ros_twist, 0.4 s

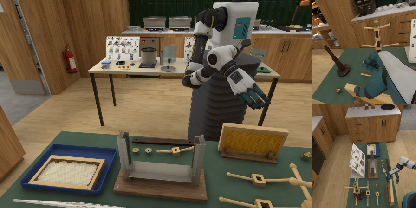R 519 -187 287, 29 71 -65, 92 -38 0, 55, tips 15 12 124, 21 82 126, 4 82 125, -13 83 122, -27 81 111. Base. Camera 993 -690 599, -84 19 -50, 22 97 -2

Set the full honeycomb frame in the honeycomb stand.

twist: {linear: {x: 0.000, y: -0.006, z: -0.001}, angular: {x: 0.00, y: 0.00, z: 0.00}}
gripper: {position: 0.056}
thumb: {thumb_x: 0.000, thumb_y: 0.000, thumb_z: 0.000}
index: {index_x: 0.000, index_y: 0.000, index_z: 0.000}
middle: {middle_x: 0.000, middle_y: 0.000, middle_z: 0.000}
ring: {ring_x: 0.000, ring_y: 0.000, ring_z: 0.000}
little: {little_x: 0.000, little_y: 0.000, little_z: 0.000}
cmd_vel: {linear: {x: 0.000, y: 0.027}, angular: {z: 0.008}}
